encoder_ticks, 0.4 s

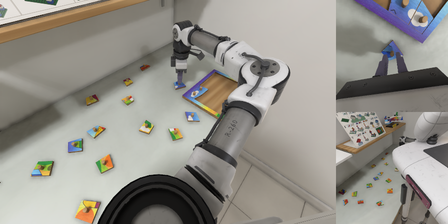R joints 55 105 -99 77 106 -85 121, 817 -176 45, 0 0 -100, -98 19 0, 23. Torso joints 481. Base. Camera 245 -14 507, 62 -11 -77, -18 -98 0
2678,3244,924,2929,3260,1082,3424,23,481,0,0,2048

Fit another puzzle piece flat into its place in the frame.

2679,3225,915,2935,3243,1097,3427,0,481,0,0,2048
